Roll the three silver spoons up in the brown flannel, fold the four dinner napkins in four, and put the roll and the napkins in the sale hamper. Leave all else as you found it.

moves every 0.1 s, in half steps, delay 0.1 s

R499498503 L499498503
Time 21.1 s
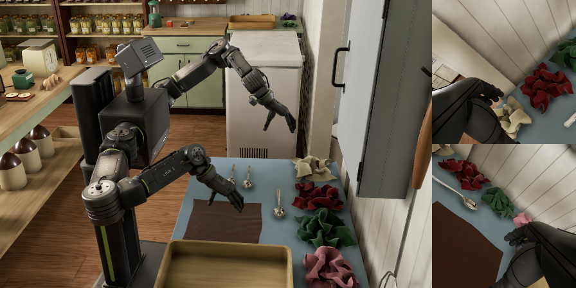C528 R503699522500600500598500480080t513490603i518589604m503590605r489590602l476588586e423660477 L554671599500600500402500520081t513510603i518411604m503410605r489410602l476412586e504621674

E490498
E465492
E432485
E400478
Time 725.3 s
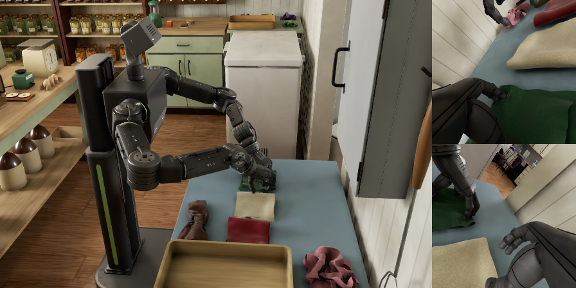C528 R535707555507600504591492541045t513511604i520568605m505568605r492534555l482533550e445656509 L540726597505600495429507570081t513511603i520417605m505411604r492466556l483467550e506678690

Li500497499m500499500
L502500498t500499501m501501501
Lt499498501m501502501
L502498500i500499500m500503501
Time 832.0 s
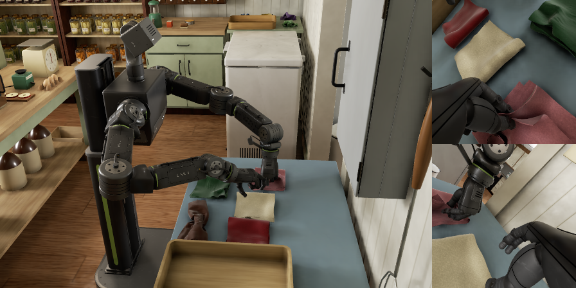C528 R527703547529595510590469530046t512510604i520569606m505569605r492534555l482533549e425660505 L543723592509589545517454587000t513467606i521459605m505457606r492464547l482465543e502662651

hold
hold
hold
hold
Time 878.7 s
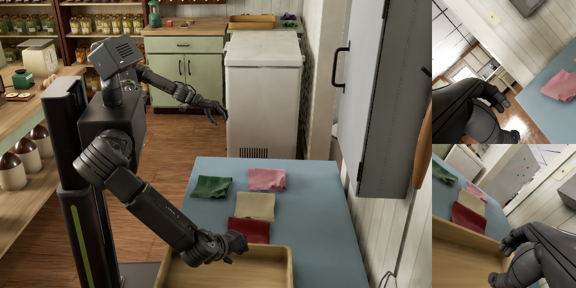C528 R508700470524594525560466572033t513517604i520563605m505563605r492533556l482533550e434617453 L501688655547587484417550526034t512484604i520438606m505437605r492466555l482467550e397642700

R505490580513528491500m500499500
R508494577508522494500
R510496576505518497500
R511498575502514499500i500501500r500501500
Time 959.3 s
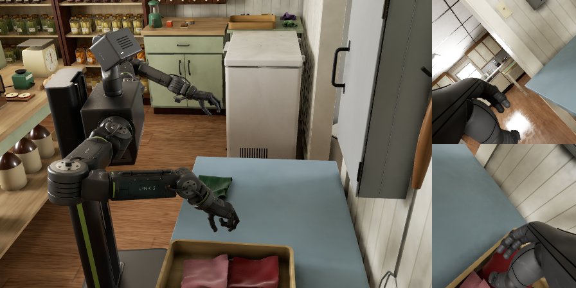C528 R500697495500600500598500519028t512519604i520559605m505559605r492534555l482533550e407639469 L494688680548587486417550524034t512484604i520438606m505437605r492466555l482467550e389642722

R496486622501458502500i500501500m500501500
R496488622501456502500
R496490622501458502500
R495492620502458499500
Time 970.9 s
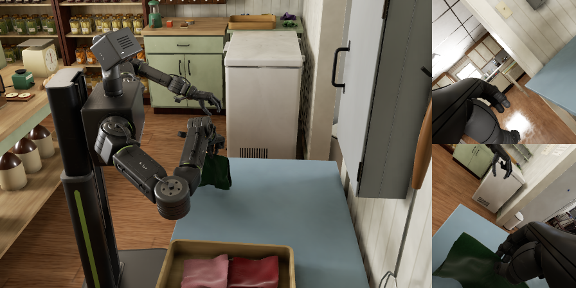C528 R493688584504600509540490591001t513533603i520547605m505547604r491536547l482535543e467667488 L494688680548587486417550524034t512484604i520438606m505437605r492466555l482467550e389642722

R498476481498506501500
hold
hold
hold
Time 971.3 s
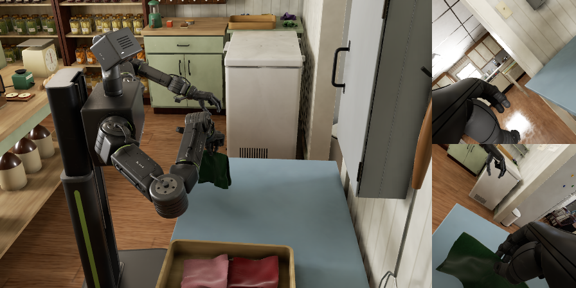C528 R493683580504600508544491589001t513533603i520547605m505547604r491536547l482535543e465664486 L494688680548587486417550524034t512484604i520438606m505437605r492466555l482467550e389642722

hold
hold
hold
hold
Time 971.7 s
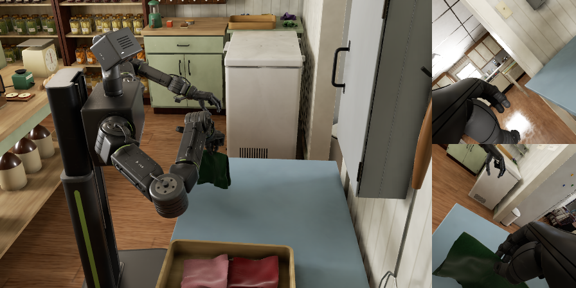C528 R493683580504600508544491589001t513533603i520547605m505547604r491536547l482535543e465664486 L494688680548587486417550524034t512484604i520438606m505437605r492466555l482467550e389642722

hold
hold
hold
hold
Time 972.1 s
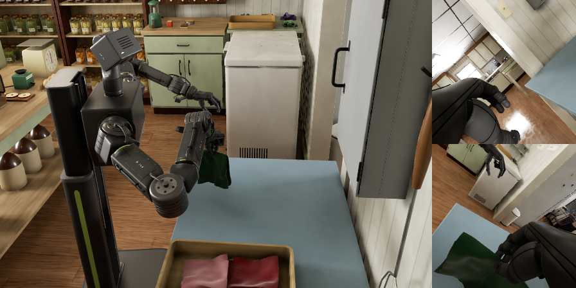C528 R493683580504600508544491589001t513533603i520547605m505547604r491536547l482535543e465664486 L494688680548587486417550524034t512484604i520438606m505437605r492466555l482467550e389642722

hold
hold
hold
hold
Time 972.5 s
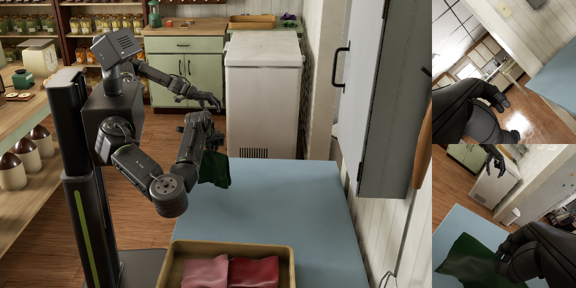C528 R493683580504600508544491589001t513533603i520547605m505547604r491536547l482535543e465664486 L494688680548587486417550524034t512484604i520438606m505437605r492466555l482467550e389642722

R501494484500506500500
R505488464500512500500
R510482442500520500500
R512478423500526500500
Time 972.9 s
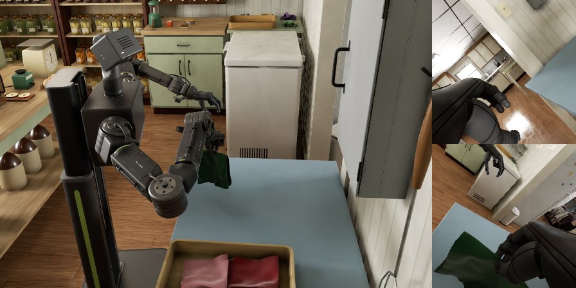C528 R493682579504600508546491588001t513533603i520547605m505547604r491536547l482535543e464663485 L494688680548587486417550524034t512484604i520438606m505437605r492466555l482467550e389642722

R513474407498532501500
R515472397498538501500
R514472389496540502500
R512472386496542502500
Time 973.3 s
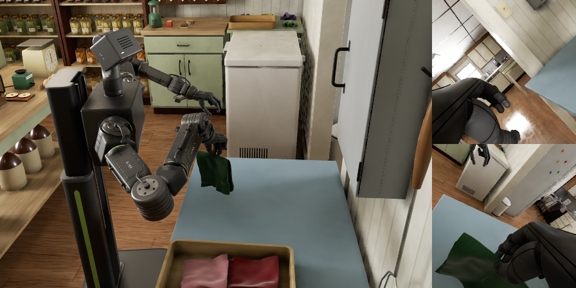C528 R496679566505600507559492580001t513533603i520547605m505547604r491536547l482535543e454659478 L494688680548587486417550524034t512484604i520438606m505437605r492466555l482467550e389642722

R508476386496542502500
R504480387496542502500
R499484390497542504500
R493488393497542504500
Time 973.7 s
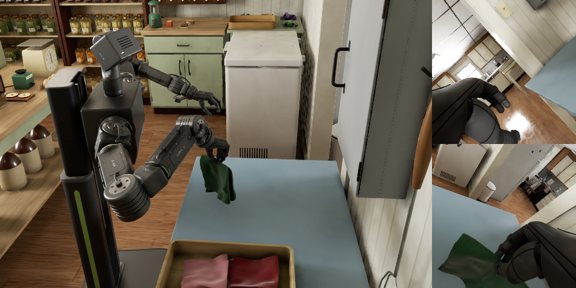C528 R498675549505600505575493566001t513533603i520547605m505547604r491536547l482535543e439653471 L494688680548587486417550524034t512484604i520438606m505437605r492466555l482467550e389642722

R491490393495542504500
R489492392495542504500
R489492392496544506500
R486494391496544506500e418472499
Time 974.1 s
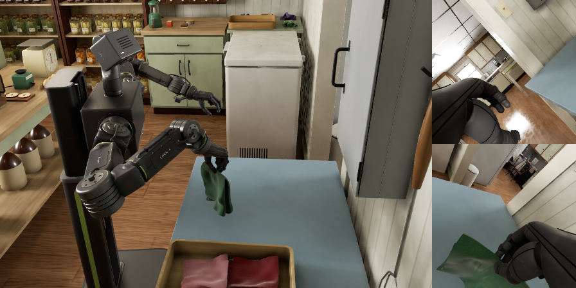C528 R497674532503600502588496548001t513533603i520547605m505547604r491536547l482535543e424647468 L494688680548587486417550524034t512484604i520438606m505437605r492466555l482467550e389642722

R486494391497542508500e426478502
R484494392497540508500e431484504
R484496397497538508500e436482506
R481498400496534506500e443480510
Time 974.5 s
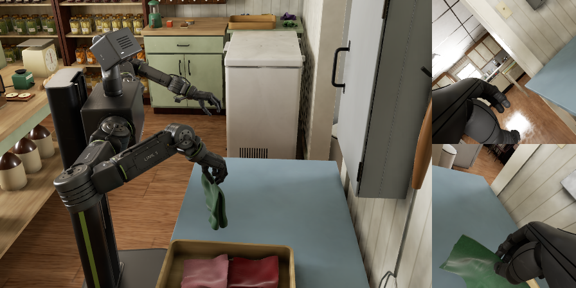C528 R495673516500600501596500527001t512533603i520547605m505547604r491536547l482535543e412643468 L494688680548587486417550524034t512484604i520438606m505437605r492466555l482467550e389642722

R479498404496532506500e440484509
R472500405498528505500
R464502406498526505500
R457502405498526505500
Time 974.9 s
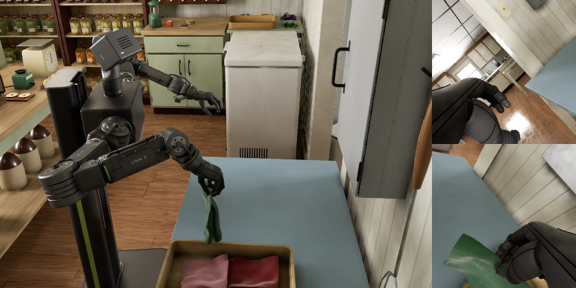C528 R492673501496600500599504510001t512533603i520547605m505547604r491536547l482535543e402640469 L494688680548587486417550524034t512484604i520438606m505437605r492466555l482467550e389642722

R452504408498524505500
R449506411500524504500
R446508419500520504500
R449510429500518504500
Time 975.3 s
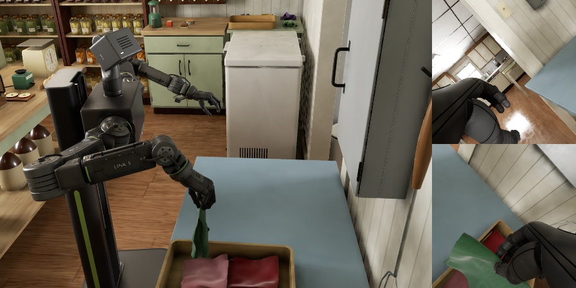C528 R485673487494600500600506497001t512533603i520547605m505547604r491536547l482535543e392638472 L494688680548587486417550524034t512484604i520438606m505437605r492466555l482467550e389642722

R454510445501514506500
R461512461501510506500
R471516476501506506500
R476520487499502507500
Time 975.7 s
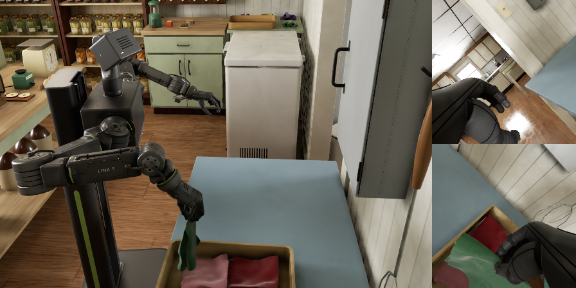C528 R478675477491600501599509489001t512533603i520547605m505547604r491536547l482535543e385636475 L494688680548587486417550524034t512484604i520438606m505437605r492466555l482467550e389642722

R480524494500502509500
R481528498500500509500
R485532501500500509500
R487532502502500508500
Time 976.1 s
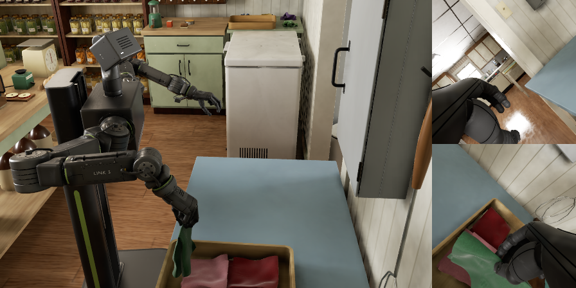C528 R475679475487599502598513487001t512533603i520547605m505547604r491536547l482535543e383635477 L494688680548587486417550524034t512484604i520438606m505437605r492466555l482467550e389642722

R489528501501500506500
R492524502
hold
hold
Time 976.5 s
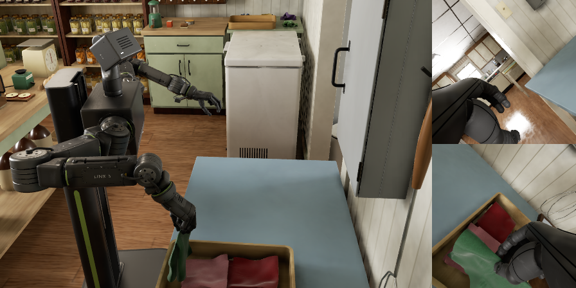C528 R473683476484599502598516487001t512533603i520547605m505547604r491536547l482535543e382635477 L494688680548587486417550524034t512484604i520438606m505437605r492466555l482467550e389642722

hold
hold
hold
hold
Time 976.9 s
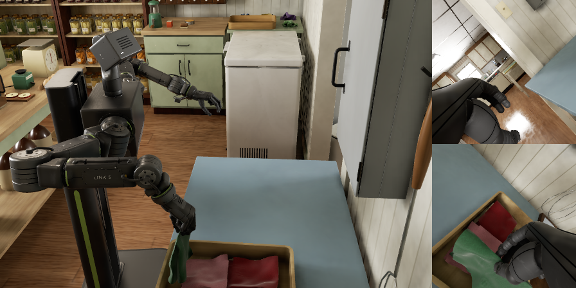C528 R473684476484599502598517487001t512533603i520547605m505547604r491536547l482535543e382635477 L494688680548587486417550524034t512484604i520438606m505437605r492466555l482467550e389642722

hold
hold
R499500503
hold
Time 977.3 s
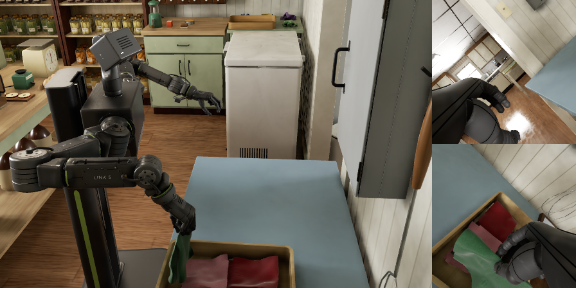C528 R473684476484599502598517487001t512533603i520547605m505547604r491536547l482535543e382635477 L494688680548587486417550524034t512484604i520438606m505437605r492466555l482467550e389642722

hold
hold
hold
hold
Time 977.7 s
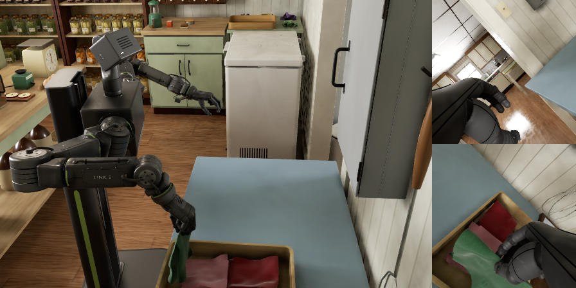C528 R472684476484599502598517487001t512533603i520547605m505547604r491536547l482535543e382635477 L494688680548587486417550524034t512484604i520438606m505437605r492466555l482467550e389642722

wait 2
R502508499501500502500
R504516500501500506500
R511524499502500508500
R515528499502500508500
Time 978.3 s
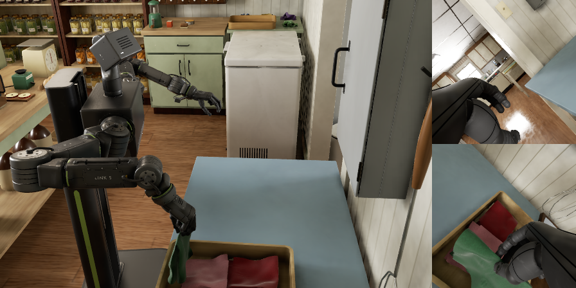C528 R473685476483598502598517487001t512533603i520547605m505547604r491536547l482535543e383635477 L494688680548587486417550524034t512484604i520438606m505437605r492466555l482467550e389642722

R520530499502500508500
R524530500501500506500
R530528497501500506500
R536526496501500506500
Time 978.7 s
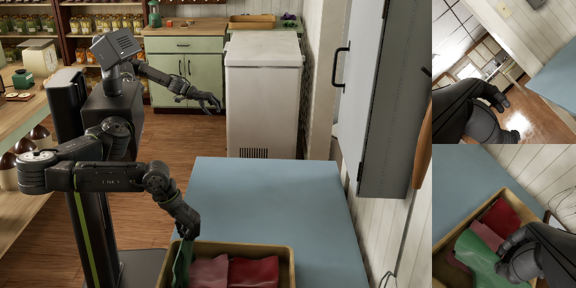C528 R475690476478598503597522488001t512533603i520547605m505547604r491536547l482535543e388635474 L494688680548587486417550524034t512484604i520438606m505437605r492466555l482467550e389642722

R541522494
R544520495500500504500
R546516494
R547516496499500503500
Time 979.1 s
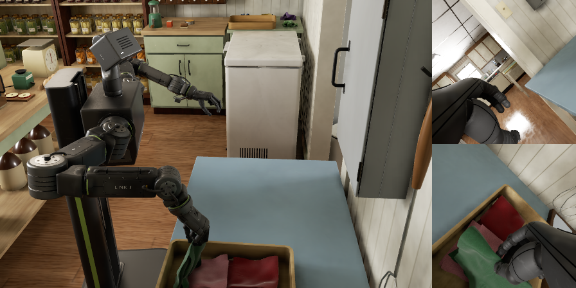C528 R481693475475597504596525488001t512533603i520547605m505547604r491536547l482535543e395637471 L494688680548587486417550524034t512484604i520438606m505437605r492466555l482467550e389642722

R546514494499500503500
R544516495
R542514495499500503500
R538514495
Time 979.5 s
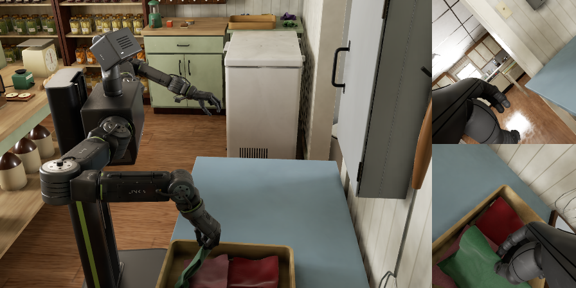C528 R488696474473596503596527488001t512533603i520547605m505547604r491536547l482535543e403640469 L494688680548587486417550524034t512484604i520438606m505437605r492466555l482467550e389642722

R531512496501500502500
R525510497
hold
hold
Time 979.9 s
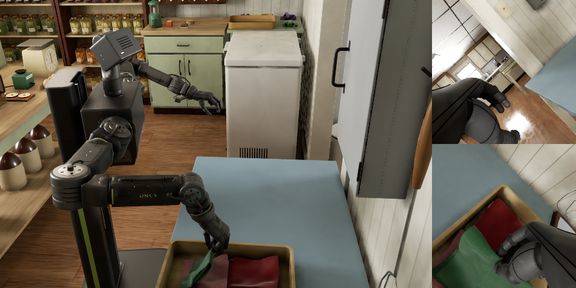C528 R494698473472596504595528488001t512533603i520547605m505547604r491536547l482535543e409642468 L494688680548587486417550524034t512484604i520438606m505437605r492466555l482467550e389642722

hold
hold
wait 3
R504500500
R511500499
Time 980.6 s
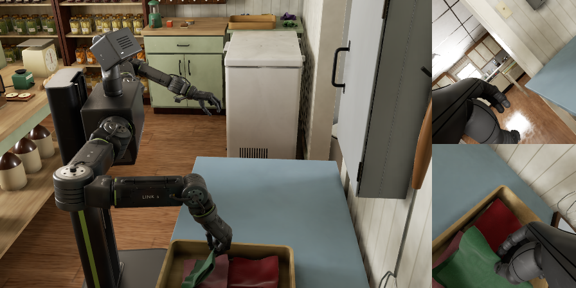C528 R495698473472596504595528488001t512533603i520547605m505547604r491536547l482535543e410643468 L494688680548587486417550524034t512484604i520438606m505437605r492466555l482467550e389642722

R520502499
R527504501499502503500
R533506500
R537508498
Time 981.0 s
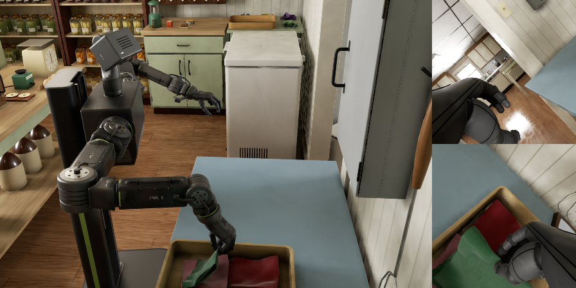C528 R498699473472596504595529488001t512533603i520547605m505547604r491536547l482535543e413644468 L494688680548587486417550524034t512484604i520438606m505437605r492466555l482467550e389642722

R540512496
R543518497
R545526496499500503500
R547532497
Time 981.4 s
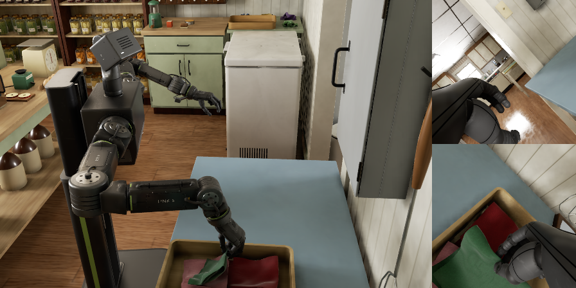C528 R504701473471596504595529487001t512533603i520547605m505547604r491536547l482535543e419647467 L494688680548587486417550524034t512484604i520438606m505437605r492466555l482467550e389642722

R547538496500500504500
R547540496501500506500
R542542495501500506500
R539542497
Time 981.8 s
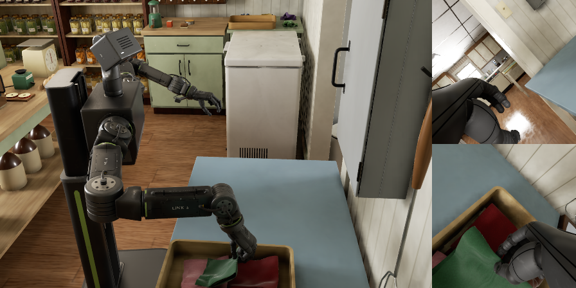C528 R511707472468595504594532487001t512533603i520547605m505547604r491536547l482535543e428652468 L494688680548587486417550524034t512484604i520438606m505437605r492466555l482467550e389642722

R532540498499500503500
R528538498
R523536498
R519532498
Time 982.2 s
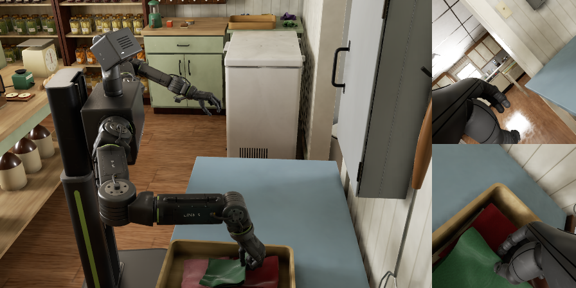C528 R517713471466594504593534487001t512533603i520547605m505547604r491536547l482535543e435656470 L494688680548587486417550524034t512484604i520438606m505437605r492466555l482467550e389642722

R514528498
R511520499
R506512499
hold
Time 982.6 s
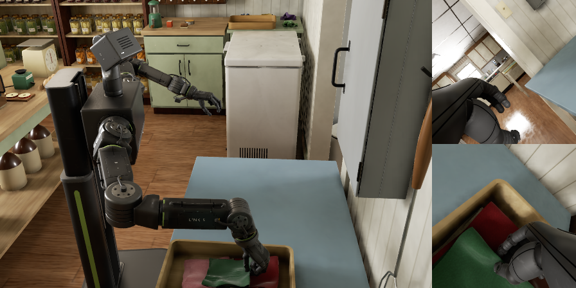C528 R519718471466594504593534487001t512533603i520547605m505547604r491536547l482535543e438658471 L494688680548587486417550524034t512484604i520438606m505437605r492466555l482467550e389642722

R500502500
hold
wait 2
R501498502500500496500
R503498501500500491500t501507498m500496499
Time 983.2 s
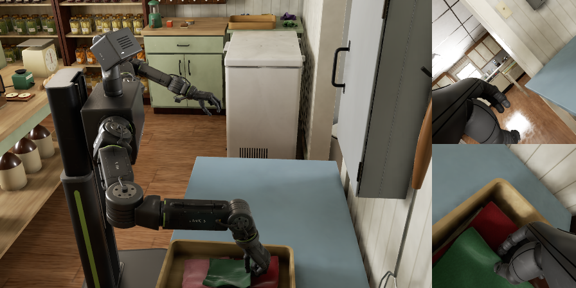C528 R519718471466594504593534487001t512533603i520547605m505547604r491536547l482535543e438659471 L494688680548587486417550524034t512484604i520438606m505437605r492466555l482467550e389642722

R504500500499500485500t501504499i500498499m500498499r500500501l500500501
R504502500499500479500t501498500i500502500m500502500r500499503l501498504
R504502500498500477500t501493501i500506501m500506501r501497506l501498506
R504502500497498475500t500494501i500505501m500505501r500498507l500499504
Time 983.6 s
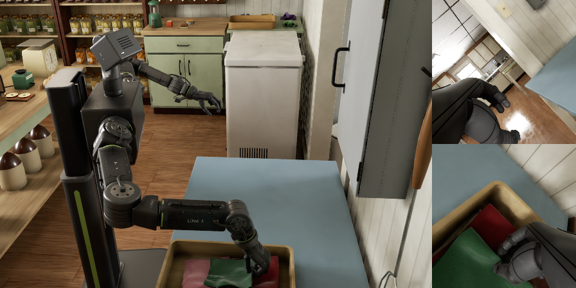C528 R520718471472596504595528487002t512532604i520547604m505547605r491536548l482535544e437658470 L494688680548587486417550524034t512484604i520438606m505437605r492466555l482467550e389642722

R504500498497498475500t500493501i500505501m500505501r500499505l500500502
R502500499498500477500t500497500l500500501
R500500500498500477500t500497500i500503500m500503500l500500501
R499500503498500477500r500500501l500500501
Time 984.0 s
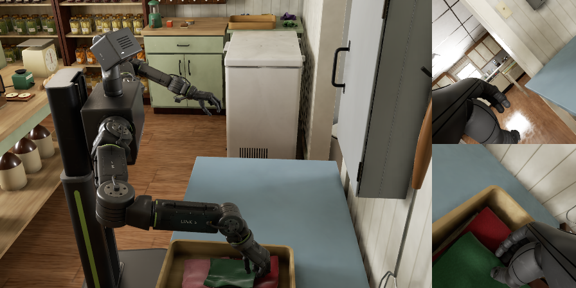C528 R522719471484599502598516487015t513525604i520553606m505554606r491534555l482533548e433656469 L494688680548587486417550524034t512484604i520438606m505437605r492466555l482467550e389642722

R500500500496500478500t500498500
R501500502499500479500t500498500i500501500m500501500
R502500499497500479500l501500501
R504498500499500479500i500501500m500501500
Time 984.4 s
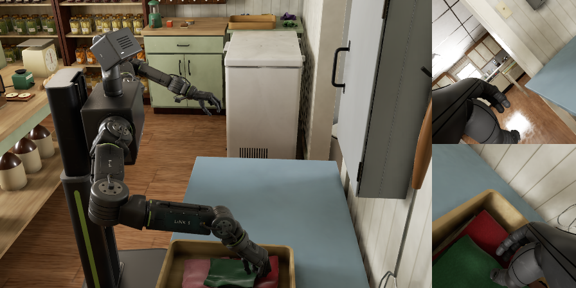C528 R522719471496600500599504487019t513523604i520555605m505555606r491533556l482533549e429654468 L494688680548587486417550524034t512484604i520438606m505437605r492466555l482467550e389642722

R506496499498500481500
R507494501499500485500t500499500i500501500m500501500l500499500
R504492500
R504486500i500501500
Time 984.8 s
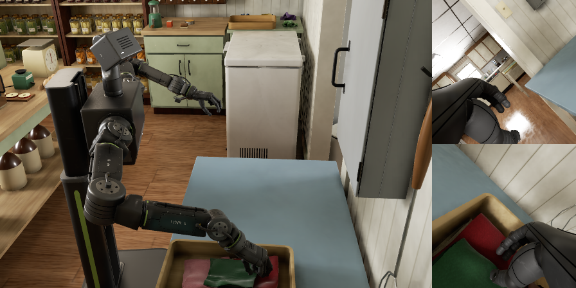C528 R524719470506600499599494487021t512522604i520556605m505556606r491533556l482533550e427653468 L494688680548587486417550524034t512484604i520438606m505437605r492466555l482467550e389642722

R502478499
R502470499t500499500m500501500
R502464499499500503500
R500460500t500498500i500502500m500502500
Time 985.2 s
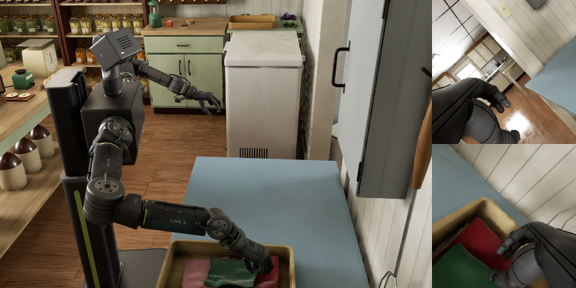C528 R525717470508600500599492487023t512522604i520557605m505557606r491533556l482533550e427653468 L494688680548587486417550524034t512484604i520438606m505437605r492466555l482467550e389642722

R494454501501500506500
R483450501502500508500t500497500i500502500m500502500
R468444502502500513500i500502500
R454440502501500517500t500498500i500502500m500502500
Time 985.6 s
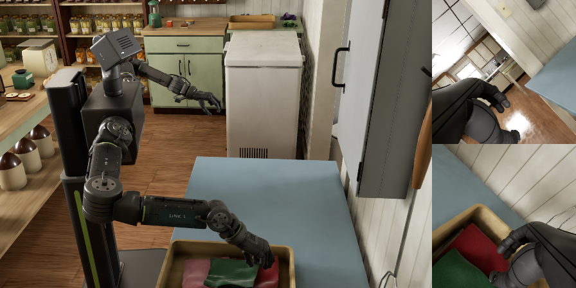C528 R524710470505600500599495487026t512520604i520559605m505559606r491533556l482533550e426651468 L494688680548587486417550524034t512484604i520438606m505437605r492466555l482467550e389642722

R446440503502500519500t500498501i500502500m500502500
R440440504502500519500i500502500m500502500
R437446503503498521500t501498500i500502500m500503500e463480497
R434446500503500521500m500502500e462482500
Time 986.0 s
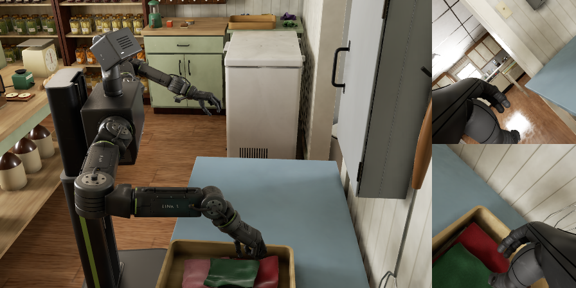C528 R517702471497600500599503487031t512517605i520561606m505561606r491533556l482533550e421647467 L494688680548587486417550524034t512484604i520438606m505437605r492466555l482467550e389642722

R431450500503500521500t500497500i500503500m500503500e462486500
R426452498503500521500t500498500i500501500m500501500e459482502
R428456497503500521500t500497500i500503500m500503500
R429460496502500519500m500501500
